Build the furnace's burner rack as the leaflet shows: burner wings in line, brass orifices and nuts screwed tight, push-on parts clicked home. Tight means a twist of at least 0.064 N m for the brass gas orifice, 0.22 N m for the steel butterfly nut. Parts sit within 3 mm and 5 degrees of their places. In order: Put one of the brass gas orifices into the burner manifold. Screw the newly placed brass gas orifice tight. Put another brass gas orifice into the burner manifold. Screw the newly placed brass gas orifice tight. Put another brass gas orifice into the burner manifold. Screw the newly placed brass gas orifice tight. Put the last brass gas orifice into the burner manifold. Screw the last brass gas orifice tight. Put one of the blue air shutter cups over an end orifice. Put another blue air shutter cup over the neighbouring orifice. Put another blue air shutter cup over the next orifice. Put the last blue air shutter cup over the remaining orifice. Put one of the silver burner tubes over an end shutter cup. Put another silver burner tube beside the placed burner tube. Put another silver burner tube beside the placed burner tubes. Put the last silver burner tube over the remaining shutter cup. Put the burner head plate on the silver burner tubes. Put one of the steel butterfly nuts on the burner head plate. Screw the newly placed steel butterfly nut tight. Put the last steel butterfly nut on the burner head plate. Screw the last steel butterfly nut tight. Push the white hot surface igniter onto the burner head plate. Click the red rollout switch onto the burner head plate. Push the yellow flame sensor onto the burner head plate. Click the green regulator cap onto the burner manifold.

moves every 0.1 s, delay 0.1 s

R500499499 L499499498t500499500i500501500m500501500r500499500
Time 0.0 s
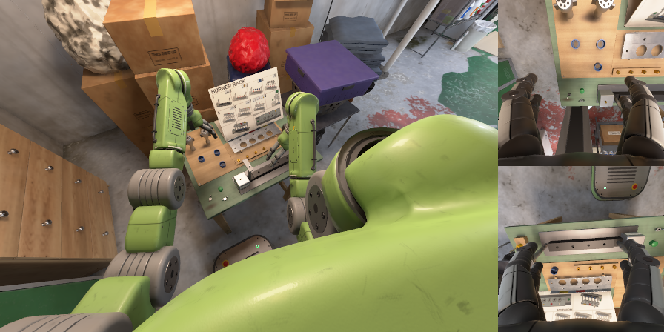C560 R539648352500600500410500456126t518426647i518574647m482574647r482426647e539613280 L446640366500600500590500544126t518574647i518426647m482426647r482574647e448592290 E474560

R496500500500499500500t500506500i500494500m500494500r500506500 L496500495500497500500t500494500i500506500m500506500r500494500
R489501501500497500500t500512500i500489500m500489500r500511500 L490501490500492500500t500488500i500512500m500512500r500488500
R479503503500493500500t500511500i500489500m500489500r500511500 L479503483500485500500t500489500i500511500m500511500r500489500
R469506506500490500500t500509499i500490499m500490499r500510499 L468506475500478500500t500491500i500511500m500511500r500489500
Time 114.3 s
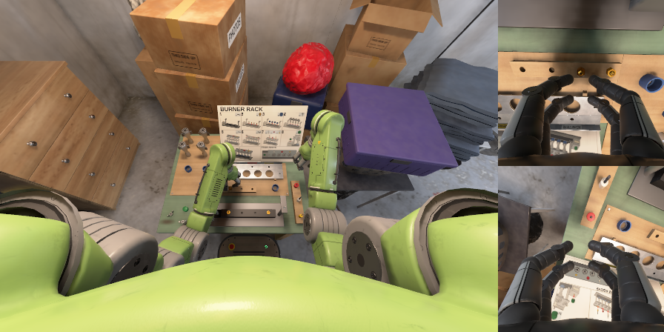C562 R562664344500600500406500466022t519481646i518519647m482519647r482481646e552623271 L477689332500600500400500501022t518518646i518481646m482481647r482519647e454643261 E500562

L500511496
L500512497
L500511498
L500508499
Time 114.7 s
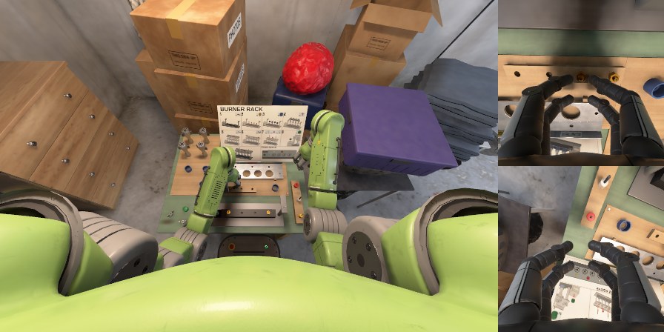C562 R562664344500600500406500466022t519481646i518519647m482519647r482481646e552623271 L477694332500600500400500501022t518519646i518481646m482481647r482519647e453643259 E500562

L500506499
hold
hold
hold
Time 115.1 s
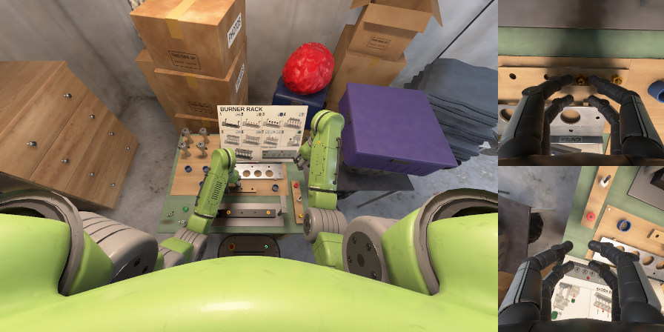C562 R562664344500600500406500466022t519481646i518519647m482519647r482481646e552623271 L477695332500600500400500501022t518519646i518481646m482481647r482519647e453644259 E500562

Lt500495500i500505500m500505500r500495500
hold
Lt500495500m500505500r500495500
Lt500495500i500505500m500505500r500495500
Li500505500m500505500r500495500
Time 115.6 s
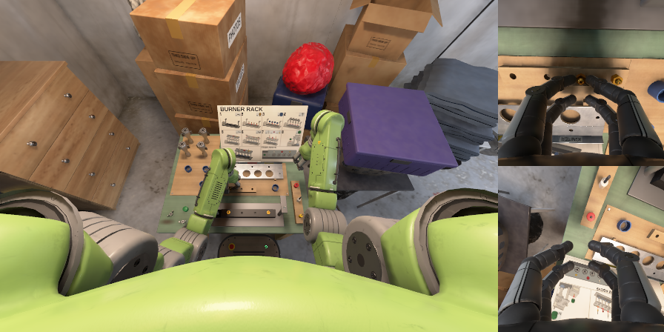C562 R562664344500600500406500466022t519481646i518519647m482519647r482481646e552623271 L477695332500600500400500501012t518513647i518485647m482486647r482513647e453644259 E500562

Lt500495498i500507497m500507497r500493497
Lt500487493i500520490m500518491r500482491
Lt500482490i500527485m500523487r500477487
L499495499t500484492i500523488m500516491r500484491
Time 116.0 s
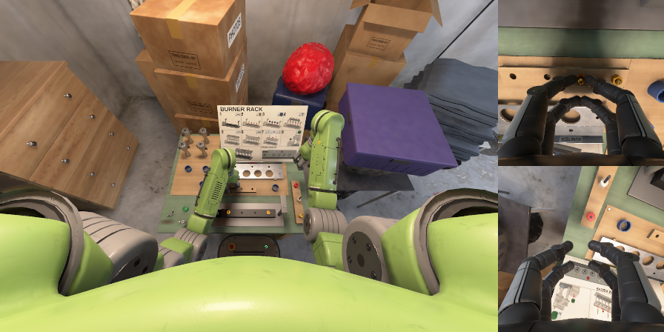C562 R562664344500600500406500466022t519481646i518519647m482519647r482481646e552623271 L477695332500600500400500501008t518511646i518487646m482495643r482505643e453644259 E500562

L500487499t500484493i500523489m500516492r500484492
L505479492501494500500
L514473481500484500500
L522474471500474500500
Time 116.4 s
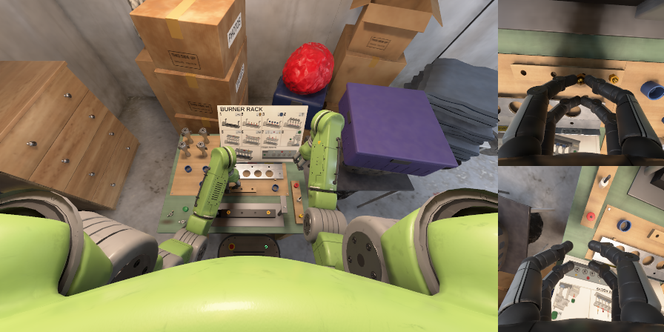C562 R562664344500600500406500466022t519481646i518519647m482519647r482481646e552623271 L480687328500600501400500490008t518511646i518487646m482495644r482505644e453643257 E500562

L529480464500467500500t500485493i500522490m500515493r500486493
L532486460499464500500i500521490m500514493
L532489459499463500500t500486493m500513493r500487493
L531494460499464499500t500486494i500520491r500487494
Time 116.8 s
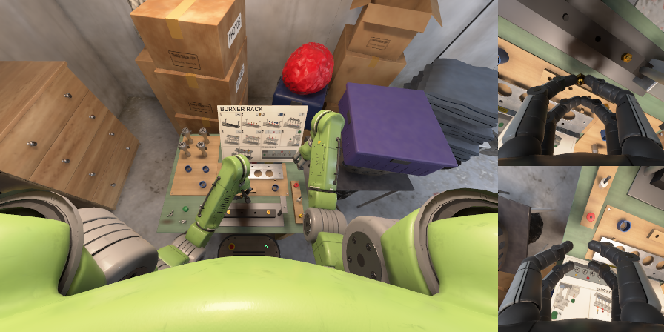C562 R562664344500600500406500466022t519481646i518519647m482519647r482481646e552623271 L493680312499600501419500442008t518511646i518487646m482495644r482505644e451643252 E500562

L529500462499466499500m500513494e494500493
L523506470499473499500m500512494e495501495
L514512482499484499500t500487494i500519492r500488494e496503497
L506513491499492499500
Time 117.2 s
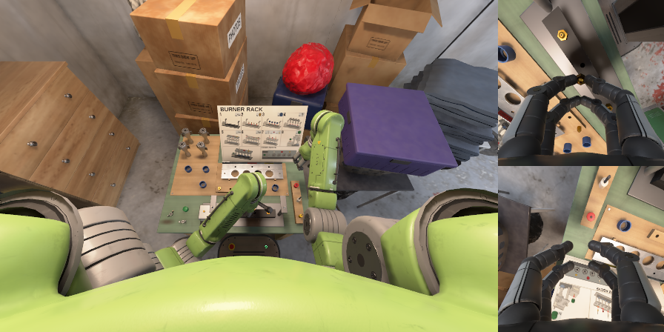C562 R562664344500600500406500466022t519481646i518519647m482519647r482481646e552623271 L503682300499600501447500415009t518511646i518487646m482495644r482506644e449644250 E500562

L501509497
L500505499i500518492m500511494r500489494
Lt500488495m500511495r500489495
hold
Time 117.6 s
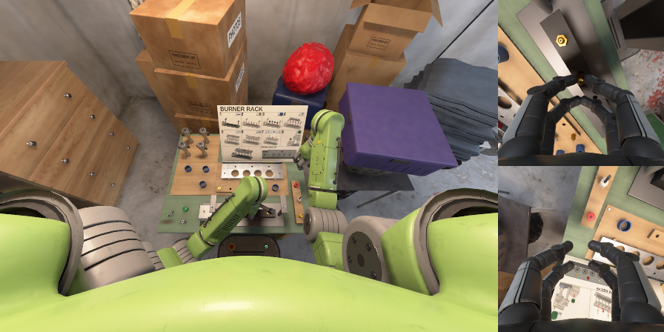C562 R562663344500600500406500466022t519481646i518519647m482519647r482481646e552623271 L503685299500600500449500414009t518511646i518487646m482494644r482506644e448644249 E500562

hold
hold
hold
Li500517493m500510495r500490495
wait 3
Lt500489495
hold
Li500516493m500509496
hold
hold
L500500499
L500502499
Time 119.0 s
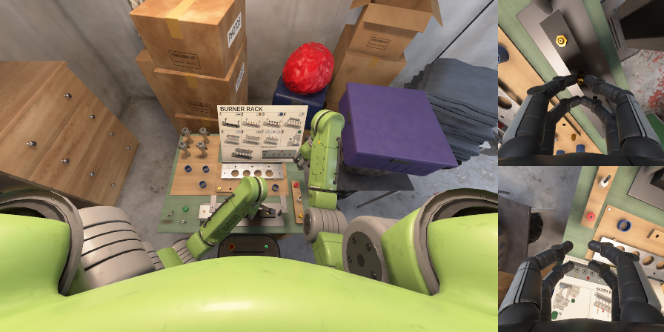C562 R562663344500600500406500466022t519481646i518519647m482519647r482481646e552623271 L503685299500600500449500414009t518512646i518487646m482494644r482506644e448644249 E500562

L499504498
L499504498
L499504499
L500503499
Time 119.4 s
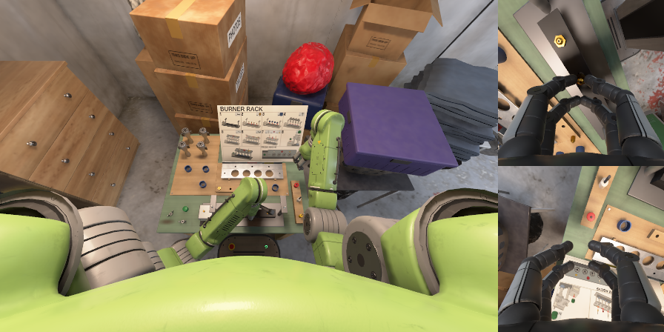C562 R562663344500600500406500466022t519481646i518519647m482519647r482481646e552623271 L503687298500600500449500414009t518512646i518487646m482494644r482506644e448644249 E500562

L500503499
L499503499
L499503499
L500502499
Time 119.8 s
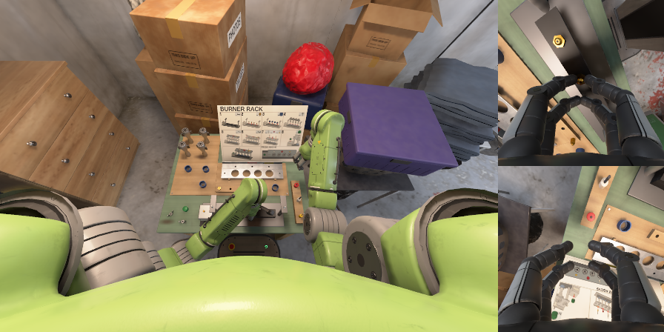C562 R562663344500600500406500466022t519481646i518519647m482519647r482481646e552623271 L503688298500600500449500414009t518512646i518487646m482494644r482506644e447645248 E500562

L500501499
L499501499
L499501499
hold
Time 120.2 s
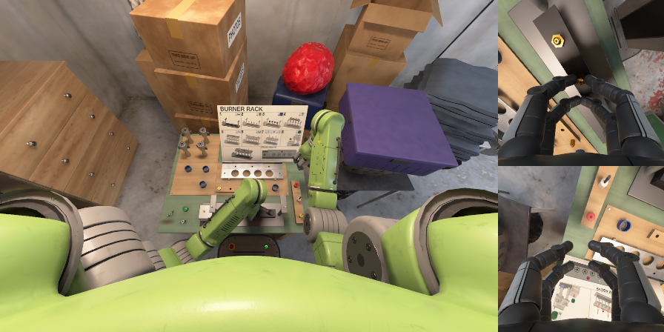C562 R562663344500600500406500466022t519481646i518519647m482519647r482481646e552623271 L503689298500600500449500414009t518511646i518487646m482494644r482506644e447645248 E500562

hold
L502500502503525503500
L505499504506549506500
L507499504506556505500
L507499502504557502500t500488495i500517493m500510495
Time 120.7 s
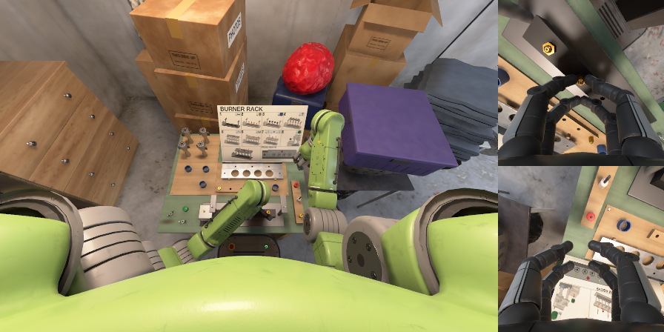C562 R562663344500600500406500466022t519481646i518519647m482519647r482481646e552623271 L505689300496600506416500446009t519511646i518487646m482494644r482506644e448644249 E500562

L508499501502558501500
L508500499501558500500
L507500497501557499500
L507500496500557499500
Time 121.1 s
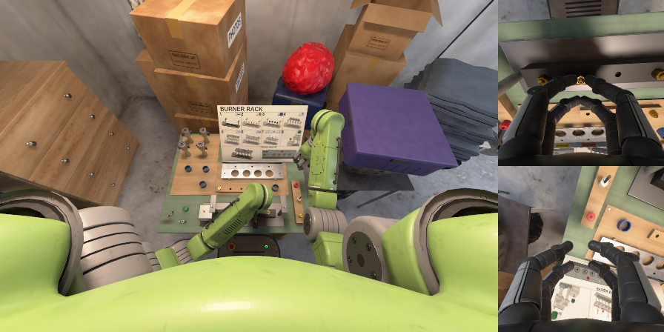C562 R562663344500600500406500466022t519481646i518519647m482519647r482481646e552623271 L508689300503599510405500530009t519512646i518487646m482494644r482506644e447644248 E500562

L506500494500557500500
L504500493501557500500
L503500492501558500500
L502499491500558500500
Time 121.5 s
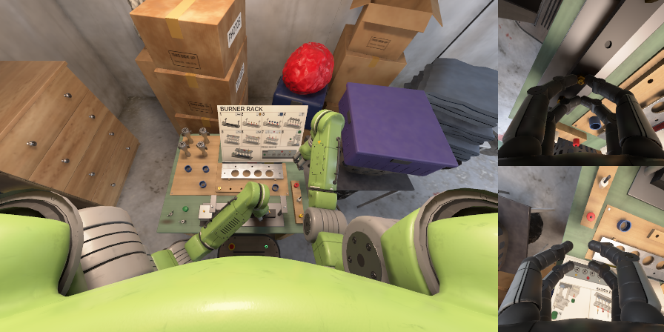C562 R562663344500600500406500466022t519481646i518519647m482519647r482481646e552623271 L511689298509599504462500592009t519512646i518487646m482494644r482506644e447643248 E500562

L500499491500557500500
L498500491500557500500
L496500492500557500500
L495499492500557500500t500489495i500515494m500509496r500491496
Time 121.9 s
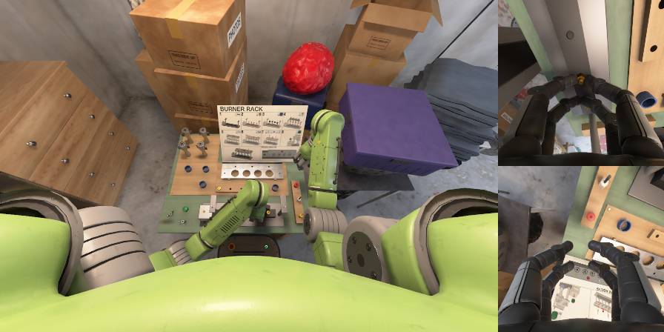C562 R562663344500600500406500466022t519481646i518519647m482519647r482481646e552623271 L511689294509600496546500589009t519512647i518487646m482494644r482506644e448641248 E500562

L493499493500557500500
L492500495500557500500
L492500497500558500500
L491499498500558500500
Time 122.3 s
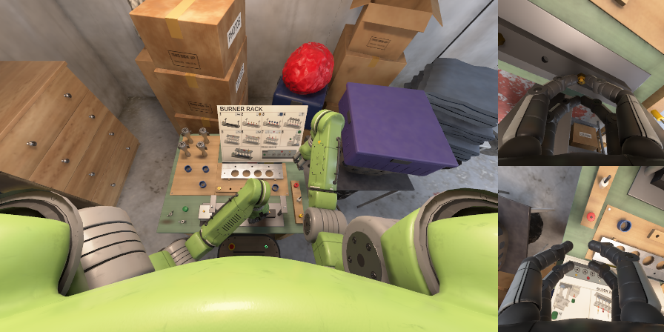C562 R562663344500600500406500466022t519481646i518519647m482519647r482481646e552623271 L508689292502599490598500522009t519512647i518488646m482494644r482506644e448638249 E500562

L491499500500557500500
L492499502500557500500
L493499504500557500500
L494499504500553500500
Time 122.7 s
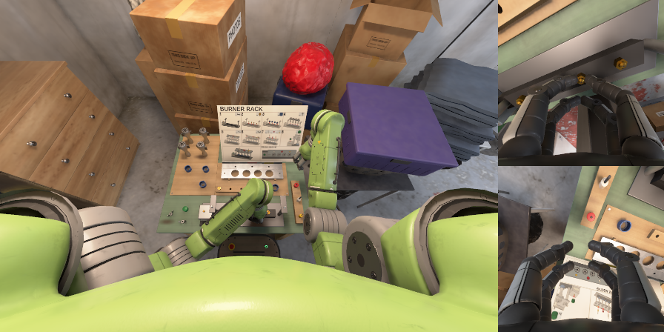C562 R562663344500600500406500466022t519481646i518519647m482519647r482481646e552623271 L504689293494599492579500439009t519512647i518487646m482494644r482506644e449635250 E500562

L496499503500533500500
L498499501500512500500
hold
hold
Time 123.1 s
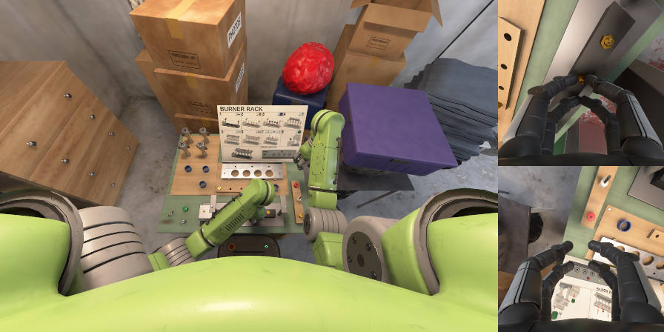C562 R562663344500600500406500466022t519481646i518519647m482519647r482481646e552623271 L503689294491599494548500413009t519512647i518488646m482494644r482506644e449633250 E500562

L499499499501498500500t499491496i501512495m500507497r500493497
L500498498501494500500t500497499i500504499m500502499r500498499
L501496496500474500500t500501500i500499500m500499500r500501500
L504495495500453500500t500501500i500499500m500499500r500501500
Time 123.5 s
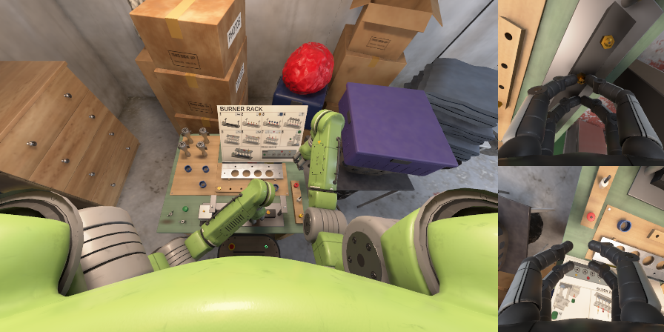C562 R562663344500600500406500466022t519481646i518519647m482519647r482481646e552623271 L503688294491599494556500417011t519513647i518487647m482494644r482506644e449634250 E500562

L506496495500445500500t500501500i500498500m500498500r500502500
L506499496500444499500t500502500i500498500m500498500r500502500
L507500498500444500500t500505499i500495499m500494500r500506500
L508500499500443500500i500497499m500492501r500508501
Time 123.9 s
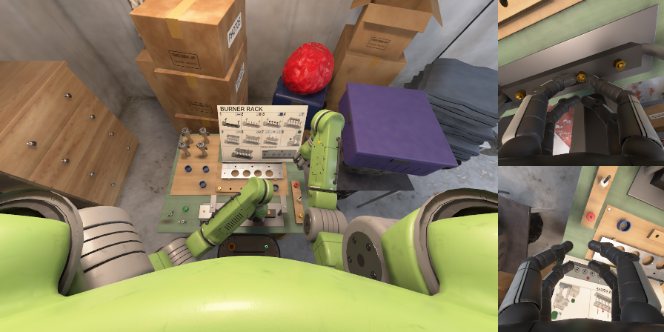C562 R562663344500600500406500466022t519481646i518519647m482519647r482481646e552623271 L506687292499599490599500485015t519516647i518485647m482491645r482509644e449637250 E500562

L507499500500443500500t500502500i500498500m500492502r500508502
L507499502500443500500
L506500504500444500500m500497501r500503501
L504500505500444500500
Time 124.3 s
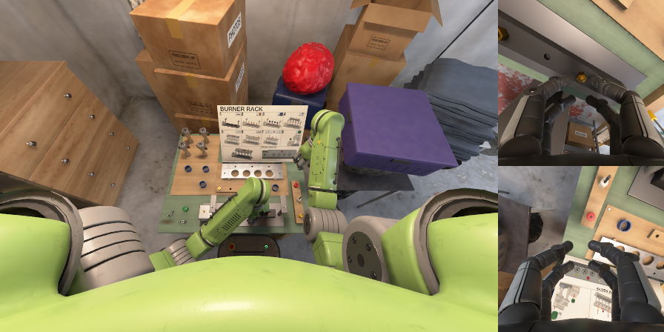C562 R562663344500600500406500466022t519481646i518519647m482519647r482481646e552623271 L510687293507599492576500565021t519519647i518482647m482483646r482517646e448641249 E500562

L503499506500443500500
L502499506500443500500m500499500r500501500
L500500506500443500500
L499500507500444500500
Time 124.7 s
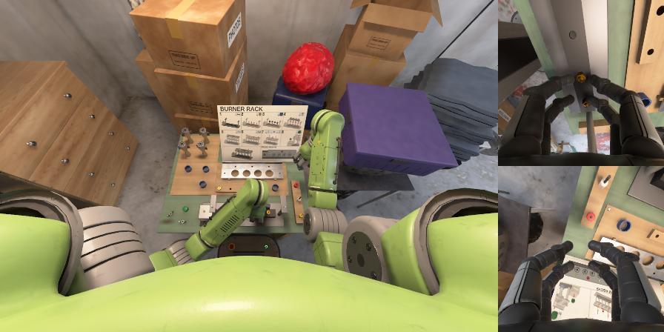C562 R562663344500600500406500466022t519481646i518519647m482519647r482481646e552623271 L511687296511599500500500600021t519519647i518482647m482482646r482518646e447642248 E500562

L497499507500443500500
L495500506500443500500
L494500504500443500500
L493500503500444500500
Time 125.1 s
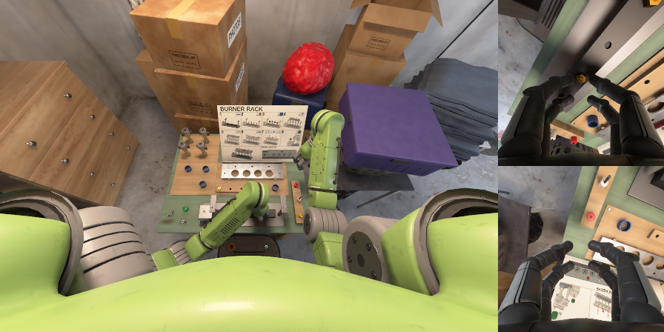C562 R562663344500600500406500466022t519481646i518519647m482519647r482481646e552623271 L510687300507599508424500565021t519519647i518482647m482482646r482518646e447643248 E500562

L493500502500444500500
L492499500500443500500
L492499498500443500500
L492500497500443500500
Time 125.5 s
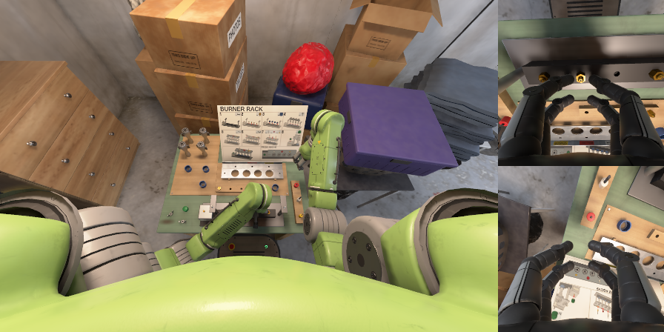C562 R562663344500600500406500466022t519481646i518519647m482519647r482481646e552623271 L506687301499599510401500485021t519519647i518482647m482482646r482518646e448644249 E500562

L493500495500444501500
L495500494500448500500
L497502496500464500500
L498504498500484500500
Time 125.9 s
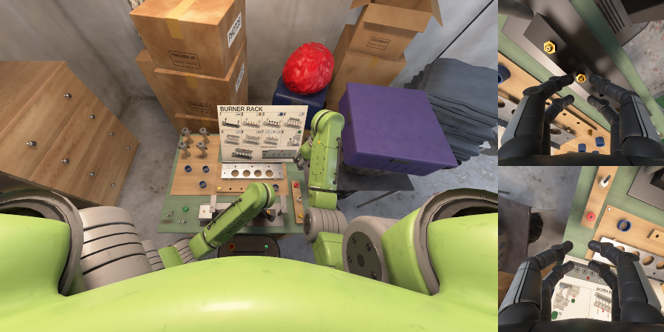C562 R562663344500600500406500466022t519481646i518519647m482519647r482481646e552623271 L503687299492599506442500419021t519519647i518482647m482482646r482518646e449644250 E500562

L499503498500495500500
hold
hold
hold
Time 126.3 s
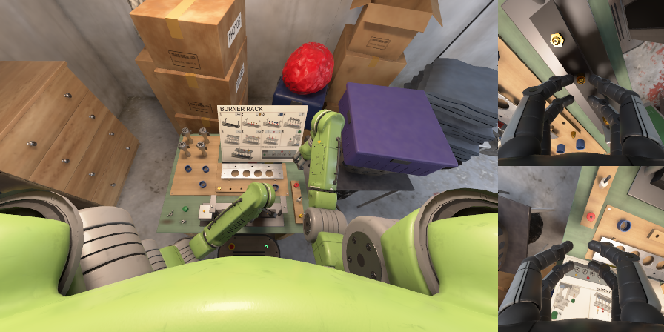C562 R562663344500600500406500466022t519481646i518519647m482519647r482481646e552623271 L503689298491599505449500414021t519519647i518482647m482482646r482518646e449644250 E500562

Lt500494500i500505500m500504500r500496500
L500499500500501500500
L500499500500502500500t500494500i500505500m500504500r500496500
L500500500500507500500t500496500i500505500m500505500r500495500
L501500502500526500500t500499499i500501500
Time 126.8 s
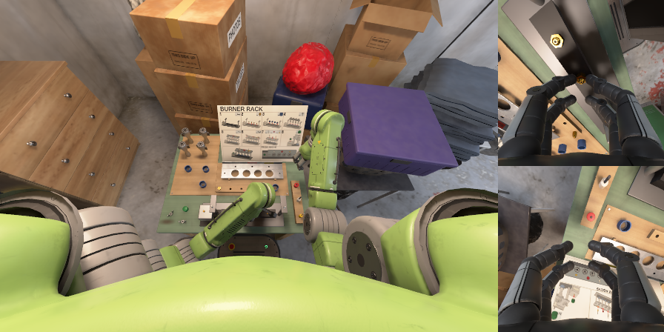C562 R562663344500600500406500466022t519481646i518519647m482519647r482481646e552623271 L503688299491599506445500417011t519513647i518486647m482486646r482514646e449644250 E500562

L504500504500546500500t500494497i500507497m500505498r500495498
L506500504500556500500t500486494i500519491m500515493r500485493
L507500502500557500500t500479490i500528485m500523487r500477487
L507499500500556500500t499481491i500526487m500518490r500482490
